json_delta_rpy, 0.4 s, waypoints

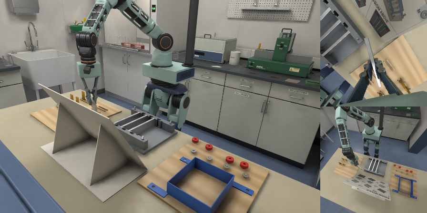R 563 13 128, 1 -1 -100, 92 -39 1, 9. Base. Camera 1093 862 521, -71 -58 -40, -64 77 3

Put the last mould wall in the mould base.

{"arm": {"position": {"x": -37.9, "y": 119.4, "z": 1.7}, "rotation": {"roll": 0.2, "pitch": -0.1, "yaw": -27.3}, "grip": 0.00}, "base": {"forward": -0.2, "left": 0.0, "turn_left": 0.0}}
